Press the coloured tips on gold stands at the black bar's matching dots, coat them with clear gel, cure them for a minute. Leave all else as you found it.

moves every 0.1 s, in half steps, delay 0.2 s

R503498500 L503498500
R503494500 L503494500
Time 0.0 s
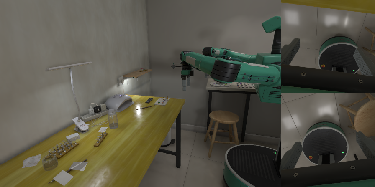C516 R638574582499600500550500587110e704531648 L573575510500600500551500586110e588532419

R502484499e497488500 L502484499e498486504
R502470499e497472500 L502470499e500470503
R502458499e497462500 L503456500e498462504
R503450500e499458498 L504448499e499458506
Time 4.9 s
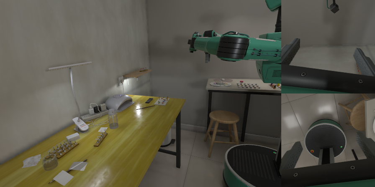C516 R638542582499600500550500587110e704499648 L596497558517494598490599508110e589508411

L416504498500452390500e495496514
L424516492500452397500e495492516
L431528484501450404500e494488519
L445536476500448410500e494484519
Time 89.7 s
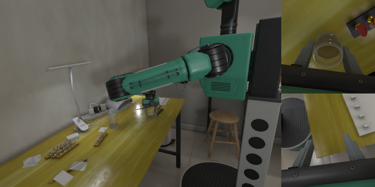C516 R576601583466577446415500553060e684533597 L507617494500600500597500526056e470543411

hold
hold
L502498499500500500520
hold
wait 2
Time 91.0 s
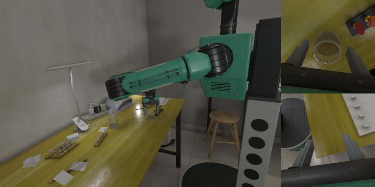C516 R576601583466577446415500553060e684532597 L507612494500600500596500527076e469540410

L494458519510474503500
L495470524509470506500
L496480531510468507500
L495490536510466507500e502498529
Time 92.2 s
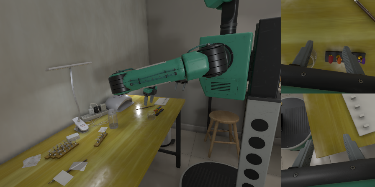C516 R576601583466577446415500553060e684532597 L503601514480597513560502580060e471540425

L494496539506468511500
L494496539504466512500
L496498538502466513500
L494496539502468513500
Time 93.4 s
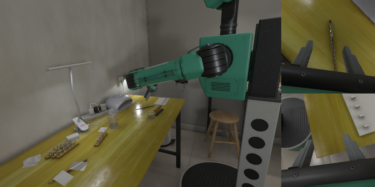C516 R576601583466577446415500553060e684533597 L499601541450586492486501599060e487544461

L499518508499482508500
L500510503501490504500
hold
hold
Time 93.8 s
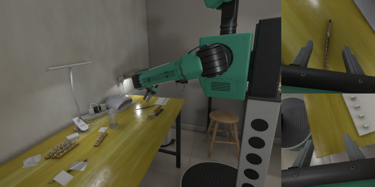C516 R576601584466577446415500553060e684532597 L499607545446582481466500594060e494548470

hold
L496508498500500503466
L492520496498498507500
L491530494496498508500
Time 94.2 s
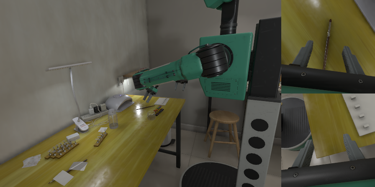C516 R576601583466577446415500553060e684532597 L499607546446582480465500594060e495548470

L489534496496498508500
L492534496498498507500
L495530496499500506500e513510508
L498522497e508506504
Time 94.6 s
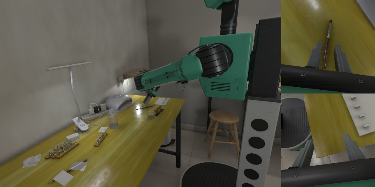C516 R576601583466577446415500553060e684532597 L496615545442578477463500593026e498552472

L500514497e506506505
hold
hold
hold
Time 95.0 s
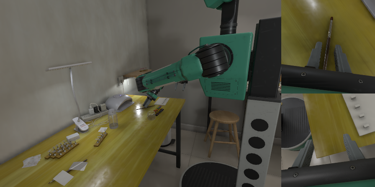C516 R576601583466577446415500553060e684533597 L496620545440576476463500593026e499553472

hold
L500500497
L500504497
L500508497
L502508499
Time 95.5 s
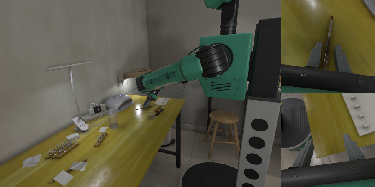C516 R576601583466577446415500553060e684533597 L496620545440577477463500593026e499553472

L502506499
L500498497
hold
hold
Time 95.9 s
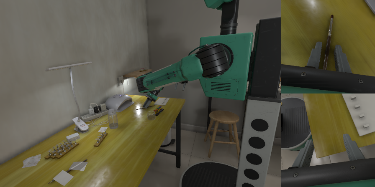C516 R576601583466577446415500553060e684533597 L496621545440576476463500593026e500554472

hold
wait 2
L502498499500500500474
hold
hold
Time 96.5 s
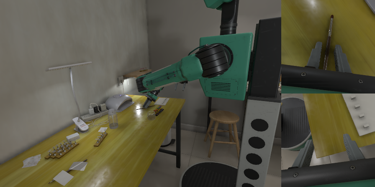C516 R576601583466577446415500553060e684533597 L496621545440577477463500593026e499554472

L500496497
hold
hold
L500498497
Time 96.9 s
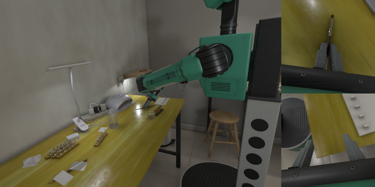C516 R576601583466577446415500553060e684533597 L496621545440577476463500593007e500554472

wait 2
L500488497
L502474496
L503460490501504494500
R499498496 L504448482503508490500
R492498489 L504438469505514486500
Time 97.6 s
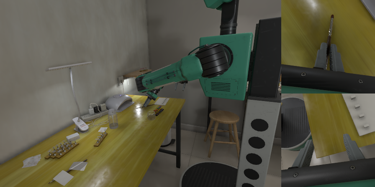C516 R576601583466577446415500553060e684533597 L496616544441578478465500594007e497552471

R482498479 L510436460506518481500e443450450
R465500464 L511442452505520476500e442440446
R453502450 L512452446501522474500e449460438
R444502439 L512468439498524474500e456482431
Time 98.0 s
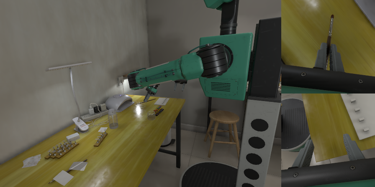C516 R572601579466577446415500553060e681535598 L498603536450586488478500597007e485542460

R440500437 L511480434496522475500e462494429
R439500438 L510484433495522474500e466496428
R440502437 L511488432495522474500
R442502436500498500500 L511488432495522474500
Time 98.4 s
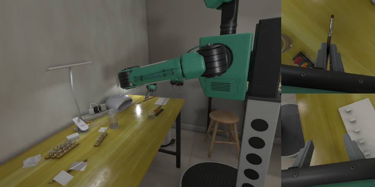C516 R561602568466577446415500553060e673541600 L500598525463593494494504600007e478540448

R440502437 L512488429495524474500
R439502436 L512486429495524474500
R442502439 L512488429494522475500
R452502449e438522501 L512486429494522475500
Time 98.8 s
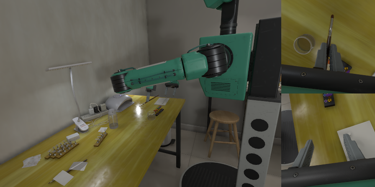C516 R546603552467577445415500552060e655552602 L503594508483599496515506599007e471540426

R465500464 L511486432496522475500
R482498479 L512484429496522475500
L512484429495524474500e497492430
L511486432494524475500
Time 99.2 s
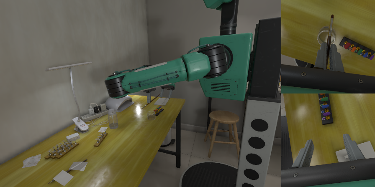C516 R538603544467577445415500552060e646555602 L505592494499600495531505595007e469540414

L510490437495520476500
L509496448494518479500
L504500462494514485500
L501502482497508492500
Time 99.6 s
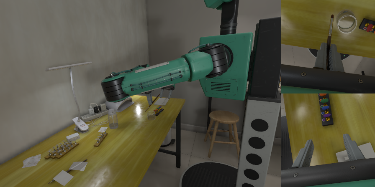C516 R538603544467577445415500552060e645555602 L507590480517598490547501588007e469539398

hold
L502498499
hold
hold
hold
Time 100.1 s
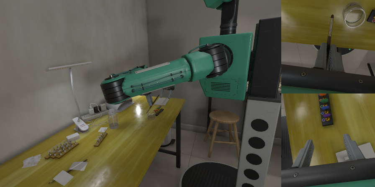C516 R538603544466577445415500552060e645555602 L507590477521597487552500585007e469539394

R500498497 L502500499
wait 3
L514500515500500500507
L522500533499500498500
L528502547498500497500
L530506550496500495500
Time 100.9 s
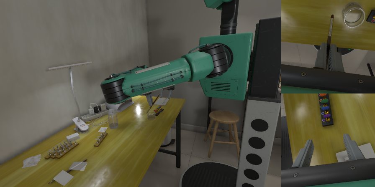C516 R538603544466577445415500552060e645555602 L509590479521597487552500585008e469540399

L518518541496500491500
R500498497 L503528528493500488500
L496538515494500489500
L493540508497500492500
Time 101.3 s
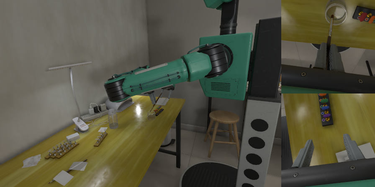C516 R538603544466577445415500552060e645555602 L513593489527595483552500585008e470544410

L494534502498500494500
L497526500499500498500e501506502
L500516497
hold
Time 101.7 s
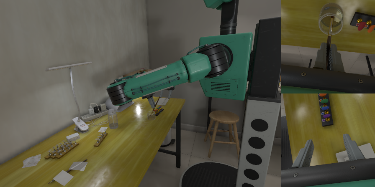C516 R537603544466577445415500552060e645555602 L512601491532593480552500585008e471548412

L502488499
L503474498
L506462495502500503500
L511454494506500508500
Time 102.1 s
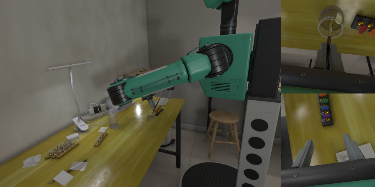C516 R537603544466577445415500552060e645555602 L512602491532593480552500585008e471548412

L519458498507500512500
L526466505509500516500
L537480522512500519500
L544496539513500520500
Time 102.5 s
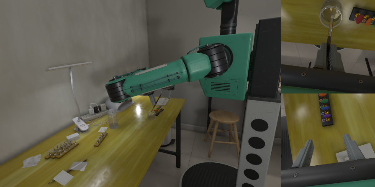C516 R537603544466577445415500552060e645555602 L515594491526595484552500585008e470543412

L548510551513500520500
L552518559514500522500
L554522562514500522500e519504586
L552522559516500521500
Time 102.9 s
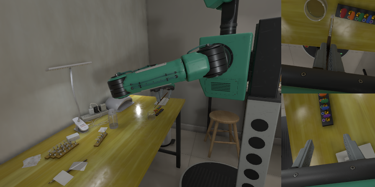C516 R537603544466577445415500552060e645555602 L524592499512599492552501585008e471543422

L543518550513500518500
L532514536510500513500
L517508520506500508500
hold
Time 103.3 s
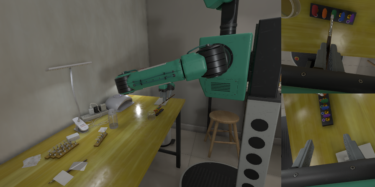C516 R538603544466577445415500552060e645555602 L535598513495600503552500586008e477545443

hold
hold
hold
hold
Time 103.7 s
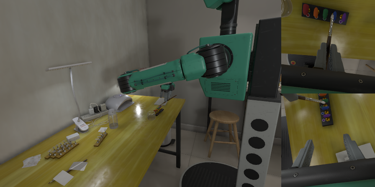C516 R537603544466577445415500552060e645555602 L537599515493600505552500586008e477545444

L503500508
L506500518
L508504524
L510506527
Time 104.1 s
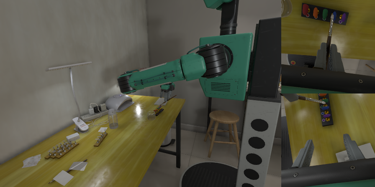C516 R538603544466577445415500552060e645555602 L537599516493600505552500586008e478545445

L507508522
L505510516
L502510506
L503508498
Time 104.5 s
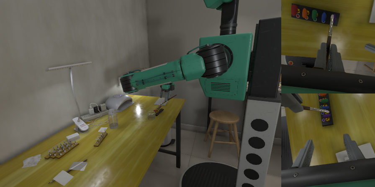C516 R538603544466577445415500552060e645555602 L539600521493600504552500586008e480546450

L508504497
L514502495
L516500491
L514500489
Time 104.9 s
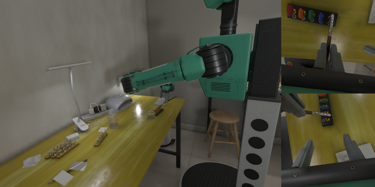C516 R537603544466577445415500552060e645555602 L539602522492600505552500586008e481547451

L514502489
L516502488
L510496490
L501492494
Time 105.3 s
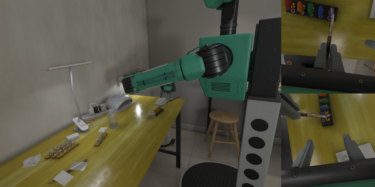C516 R538603544466577445415500552060e645555602 L542603521493600505552500586008e482548452

L481494502
L467498510e490484490
L476502508e495492494
L494504499e500502497
